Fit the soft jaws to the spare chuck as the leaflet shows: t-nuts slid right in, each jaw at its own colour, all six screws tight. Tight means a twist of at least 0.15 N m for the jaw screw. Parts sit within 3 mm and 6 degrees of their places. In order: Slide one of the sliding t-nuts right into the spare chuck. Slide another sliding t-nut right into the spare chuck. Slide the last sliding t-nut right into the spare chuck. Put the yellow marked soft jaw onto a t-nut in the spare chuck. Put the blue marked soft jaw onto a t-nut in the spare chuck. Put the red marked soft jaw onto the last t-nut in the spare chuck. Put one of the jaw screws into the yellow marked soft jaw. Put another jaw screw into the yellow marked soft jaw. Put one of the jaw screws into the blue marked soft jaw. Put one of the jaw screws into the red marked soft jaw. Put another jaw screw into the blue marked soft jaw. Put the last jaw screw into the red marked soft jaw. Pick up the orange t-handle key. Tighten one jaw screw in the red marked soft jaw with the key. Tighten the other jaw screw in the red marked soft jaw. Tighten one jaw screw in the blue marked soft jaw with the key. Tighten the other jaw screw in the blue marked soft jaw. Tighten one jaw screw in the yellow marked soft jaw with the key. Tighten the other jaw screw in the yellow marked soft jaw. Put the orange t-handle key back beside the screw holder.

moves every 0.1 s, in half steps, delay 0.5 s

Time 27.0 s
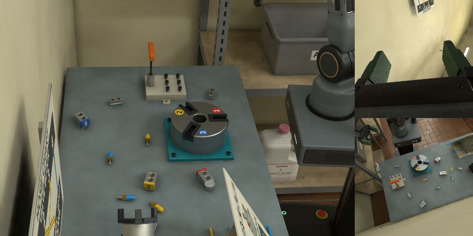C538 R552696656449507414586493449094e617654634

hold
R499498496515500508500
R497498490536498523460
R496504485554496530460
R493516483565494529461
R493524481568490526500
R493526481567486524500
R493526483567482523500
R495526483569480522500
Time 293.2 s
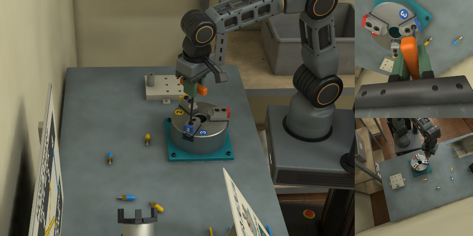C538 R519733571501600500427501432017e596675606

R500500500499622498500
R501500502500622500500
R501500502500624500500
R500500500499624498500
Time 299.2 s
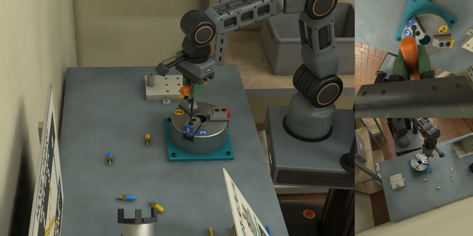C538 R519734571501600500451501587017e596675606

R501500502500618500500
R500500500500620500500
R500500500500620500500
R500500500500618500500
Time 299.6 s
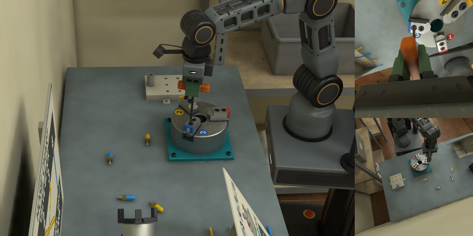C538 R519734571501600500524500597017e596675606

R500500500500620500500
R500500500500614500500
R500500500500588500500
R500500500500500500500
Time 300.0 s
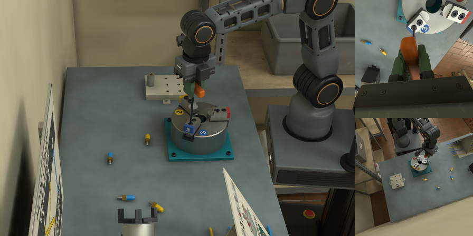C538 R519734571501600500594499535017e596675606

hold
hold
hold
hold
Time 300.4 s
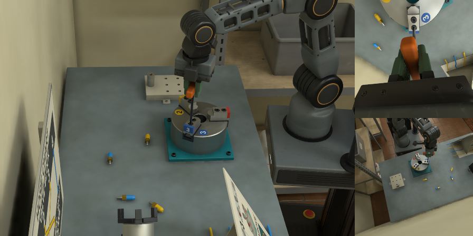C538 R519734571501600500593499462017e596675606

R500498500
R500492500
R501486502500492500500
R501480502500454500500
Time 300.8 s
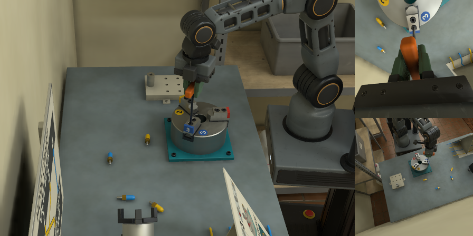C538 R519734571501600500593499462017e596675606

R500478500498414501500
R501484502500394500500
R499494504500390500500
R499500509500388500500
R500500513500388500500
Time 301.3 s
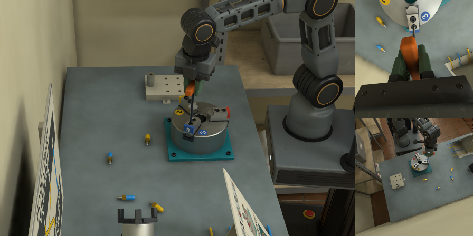C538 R519731571501600500597499475017e596675606

R502500518500388500500
R500500521500388500500
R500500525500388500500
R500498527500388500500
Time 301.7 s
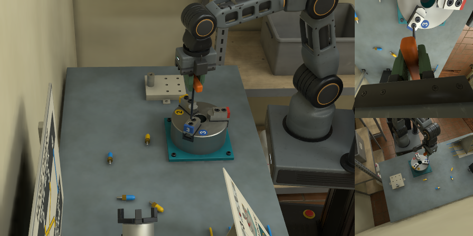C538 R519729572501600500590499543017e596675607

R501498529500388500500
R500500532500388500500
R500500534500388500500
R500500534500388500500
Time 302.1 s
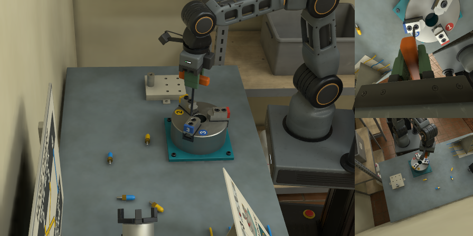C538 R519729576501600500530500595017e597675608

R500500534503388501500
R500502534503388501500
R502502531500388500500
R501502529499388498500
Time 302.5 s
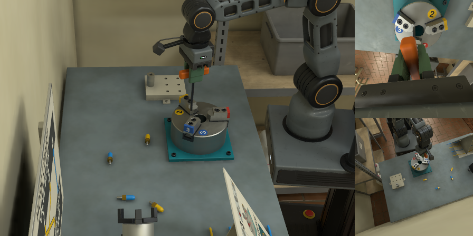C538 R519729582501600499451501587017e599674609

R500504527500388500500
R501504523500388500500
R500502521500388500500
R501502516500388500500
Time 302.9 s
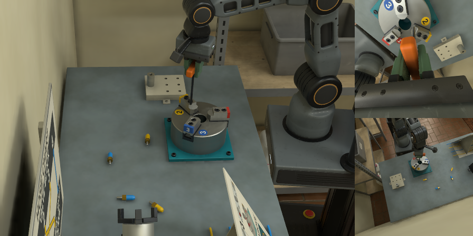C538 R519730590501600500401501514017e601674611

R499502511501388502500
R500502506501394502500
R499500503500432500500
hold
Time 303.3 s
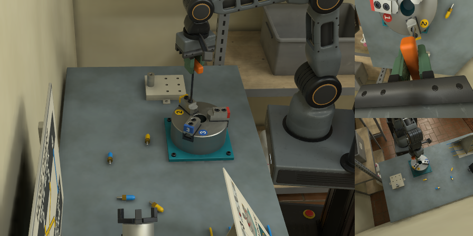C538 R519730595501600500422501437017e602674612

R500500500500496500500
hold
hold
R500506500
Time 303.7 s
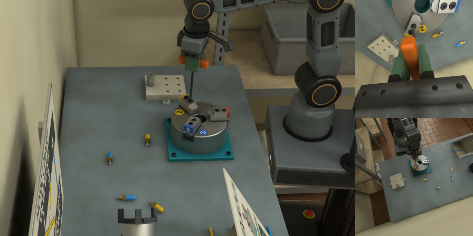C538 R519731597500600500477500403017e603674612

R500512500500508500500
R500512500500546500500
R500504500500588500500
R500500500500610500500
